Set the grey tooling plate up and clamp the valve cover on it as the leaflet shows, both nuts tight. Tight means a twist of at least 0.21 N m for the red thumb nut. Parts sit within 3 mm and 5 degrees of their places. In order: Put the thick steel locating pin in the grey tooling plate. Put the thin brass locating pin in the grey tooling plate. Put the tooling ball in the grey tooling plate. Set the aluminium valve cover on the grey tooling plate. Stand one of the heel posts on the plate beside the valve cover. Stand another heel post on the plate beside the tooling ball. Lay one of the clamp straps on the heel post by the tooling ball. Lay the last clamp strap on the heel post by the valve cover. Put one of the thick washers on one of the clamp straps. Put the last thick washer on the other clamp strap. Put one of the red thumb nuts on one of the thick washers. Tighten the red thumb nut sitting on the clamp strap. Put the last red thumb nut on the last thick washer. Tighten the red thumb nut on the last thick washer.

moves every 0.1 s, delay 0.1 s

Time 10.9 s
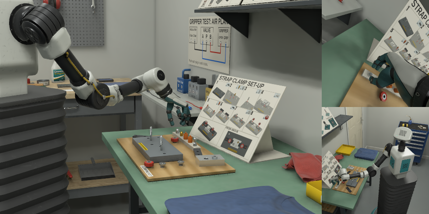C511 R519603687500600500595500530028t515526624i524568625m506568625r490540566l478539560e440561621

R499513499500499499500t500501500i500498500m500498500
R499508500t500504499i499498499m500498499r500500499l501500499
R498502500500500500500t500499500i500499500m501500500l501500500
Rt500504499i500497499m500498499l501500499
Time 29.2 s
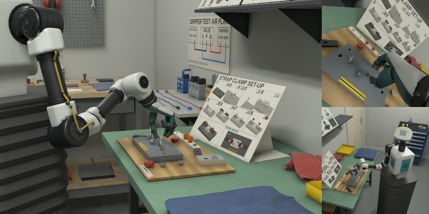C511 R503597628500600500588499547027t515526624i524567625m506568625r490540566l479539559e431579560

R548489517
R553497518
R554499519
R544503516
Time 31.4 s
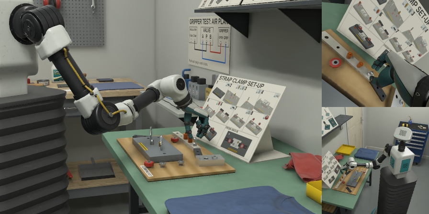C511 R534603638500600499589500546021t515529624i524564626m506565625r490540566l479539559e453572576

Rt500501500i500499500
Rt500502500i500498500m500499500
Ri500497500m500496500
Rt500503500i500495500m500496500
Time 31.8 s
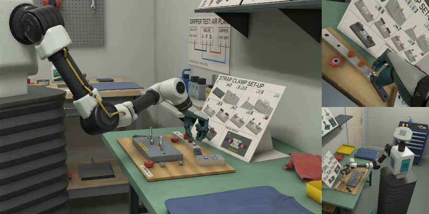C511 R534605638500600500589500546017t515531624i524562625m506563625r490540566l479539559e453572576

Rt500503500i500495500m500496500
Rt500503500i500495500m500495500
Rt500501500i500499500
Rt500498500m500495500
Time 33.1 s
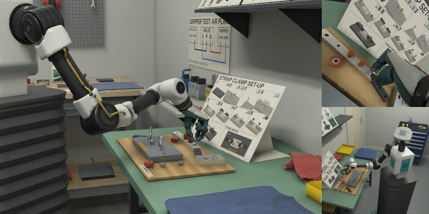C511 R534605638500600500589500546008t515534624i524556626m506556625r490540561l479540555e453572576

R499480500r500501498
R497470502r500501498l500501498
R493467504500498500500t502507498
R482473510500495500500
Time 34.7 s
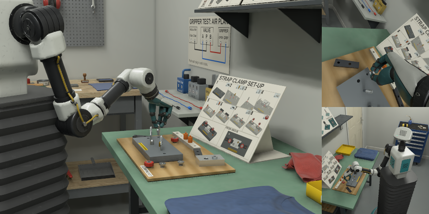C511 R499597659500600500568500574007t515535624i524556626m506556625r490542556l478542551e429579592

hold
hold
hold
R500499501
R500501502
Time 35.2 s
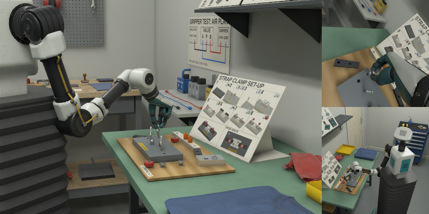C511 R499597659500600500568500574007t515535624i524556626m506556625r490542556l478542551e429579592

R499503502
R499504501
R499504500
R499503499
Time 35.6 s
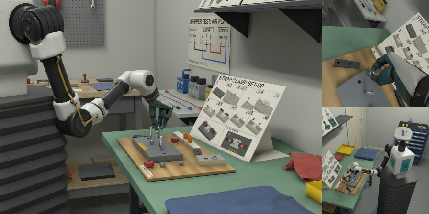C511 R499599660500600500568500574007t515535624i524556626m506556625r490542556l478542551e429579592

hold
hold
hold
R499498501
R499495501
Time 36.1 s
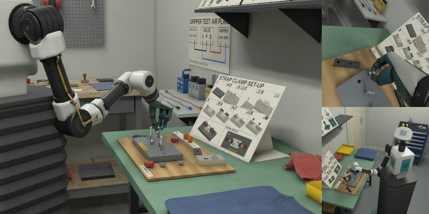C511 R499599659500600500568500574007t515535624i524556625m506556625r490542556l478542551e429579592

R499493501
R499492500
hold
R498496500
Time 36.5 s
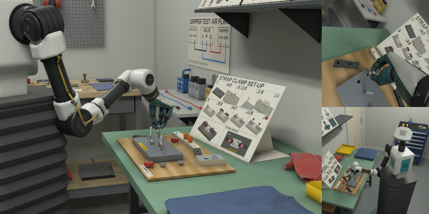C511 R499598660500600500568500574007t515535624i524556626m506556625r490542556l478542551e429579592

hold
hold
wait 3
R499500500
R499502500500499499500
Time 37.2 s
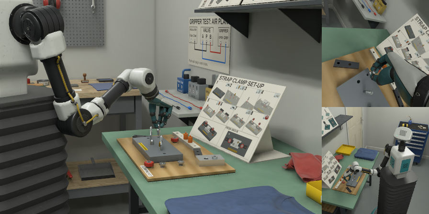C511 R499597660500600500568500574007t515535624i524556626m506556625r490542556l478542551e429579593

R499504500
R499504500
R499504500
R499503500
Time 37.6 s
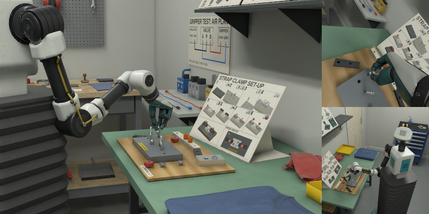C511 R499599660501600500567500574007t515535624i524556626m506556625r490542556l478542551e428579592

R499502500
hold
hold
hold
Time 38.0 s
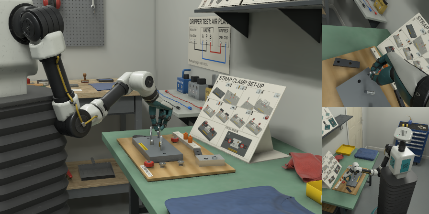C511 R499600659500600500567500574005t515536624i524555625m506556625r490542556l478542551e428579591

Rt501508498i499495499r499501499
Rt500505498m500497499
hold
R499502500i500496499
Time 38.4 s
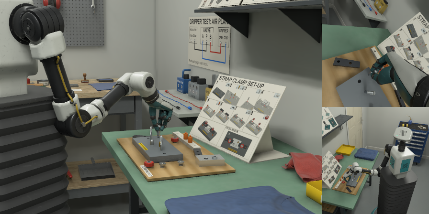C511 R499600660500600500567500574000t516539623i523553625m506554624r490543556l478542551e428579591

R499506500t500504499i500497499m500498500
R499505500t500502500i500499500m500499500
Rt500499500i500502500m500502500
Rt500497500i500504500m500504499
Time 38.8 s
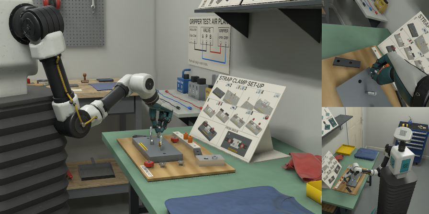C511 R500602660501600500567499574000t515539623i524553625m507554625r490543556l478542551e428579591

Rt500494500i500506500m500506500
Rt500487501i501514500m500512500r500498504l500499504
Ri500514500m500510501r500499504l500499503
Rt500495501i499510500m500506501r500498507l501498506
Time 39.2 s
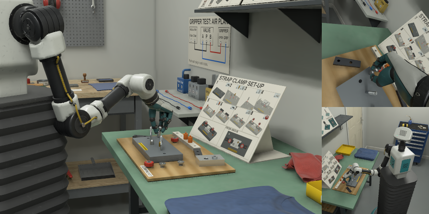C511 R499602660500600500567500574019t515530624i524563625m507564625r490542558l478541553e428579591

Ri499501500r500499504l501499503
Rm500499500r500500503l500500503
Ri500497500r500500502l500500502
Rr500500502
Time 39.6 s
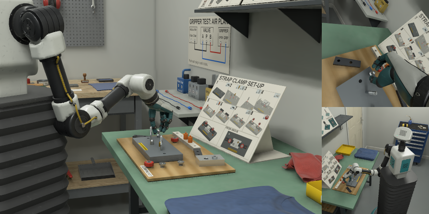C511 R499602660500600500567500574025t515527624i523567625m507567625r490541563l478540558e428579591

Rr500500502l501499502
Rr500500502
R499491500t500488500i500512500m500512500
R499478500t500477500i500523500m500523500r500499501
R504470494500498500500
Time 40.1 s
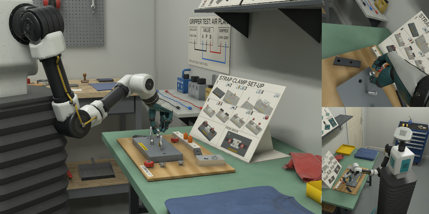C511 R499602660500600500567500574029t515525625i523569625m507569625r490541566l479539560e428579591

R512471483500493500500
R521481471500488500500
R528493461500484500500
R531502456500482501500
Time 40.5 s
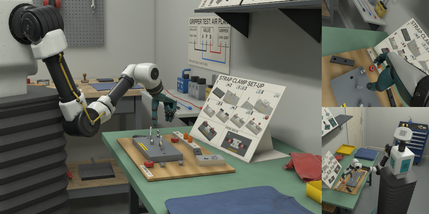C511 R504591653501600500560500580069t515505625i523589625m507589625r490540566l479539560e439577584

R532505455500481501500
R531506456500481501500
R531506457500481500500
R532506457501482500500
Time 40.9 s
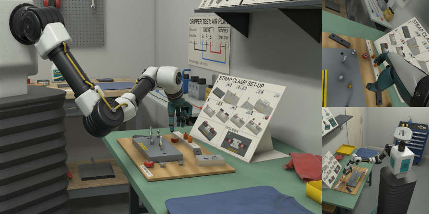C511 R518594635500600499537501593070t515504624i523589625m507589625r490540566l479539560e460565554

R533505456501482500500
R534505455500482500500
R533505456500482500500
R533505457500482500500
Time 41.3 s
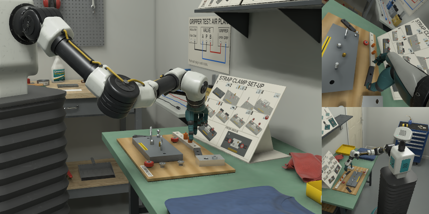C511 R533597615501600499508501600070t515504624i523589625m507589625r490540566l479539560e474544539

R531505458500482500500
R524509466500485500500
R514515479500490500500
R505515491500495500500
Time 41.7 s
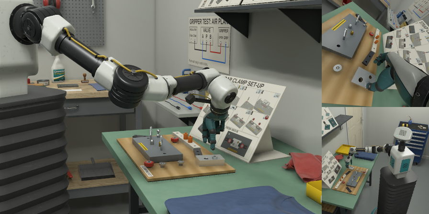C511 R545600600500600500488500599070t515504624i523589625m507589625r490540566l479539560e478542544

R500509498
hold
R498500500
hold
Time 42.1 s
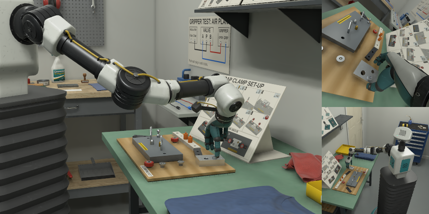C511 R546605598500600500483500599070t515504624i523589625m507589625r490540566l479539560e479544549

hold
hold
hold
R497505500
R495512499499500500500t500505500i500495500m500495500
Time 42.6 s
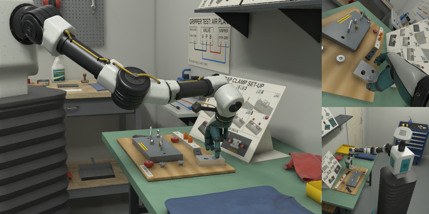C511 R546605598500600500483500599070t515504624i523589625m507589625r490540566l479539560e479544549

R496516500t500506500i500497500m500497500r500500499
R498513500t500504500i500496500m500496500r501500500
R498507501t500506500i500496500m500497500r500500499l500500499
R498502500t499500500i500499500m500499500r500500501l500501500
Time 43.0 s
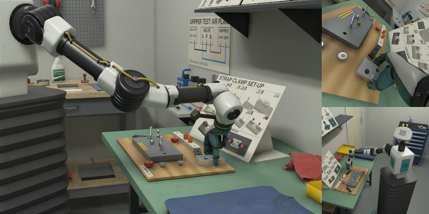C511 R546612597500600499483501599061t515509624i523585625m507585625r490540566l479539560e478546552

Rt500499500
Rt500504500i500495500m500495500l500500501
Rt500504500i500495500m500495500
Rt500504500i500495500m500495500
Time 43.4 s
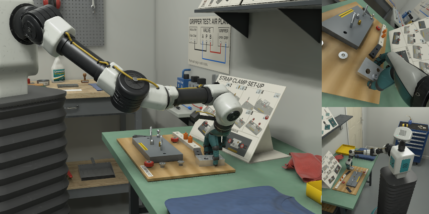C511 R545612597500600499483501599056t515512625i523582625m506582625r490540567l478539560e478546552

Rt500501500i500499500m500499500r500500499
Rt500508499i500496500m500496499r500500498l501500498
Rt501516498i500492499m500493498r500500497
Rt501521497i499490499m499490498r500500497l501500497
Rr500500497
Rt501521497i499489499m499489498r500500497l501500497
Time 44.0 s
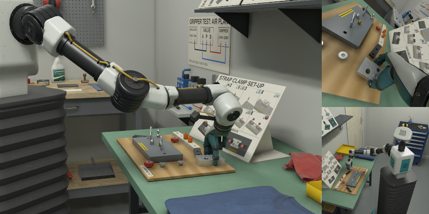C511 R546612597500600499483501599052t515514624i524580625m506580625r490540563l479539557e478546552

Rr500500497
Rr500500497l501501498
Rr500500497l500500498
R499489500
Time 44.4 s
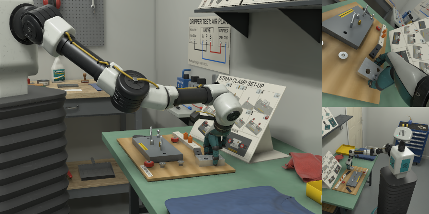C511 R545612597500600499483501599051t515514625i523580625m506580625r490540560l479540555e478546552

R499476500m500490498r500501497l500500498
R499462500
R497453500
R494453505500507500500r499501499l500501499
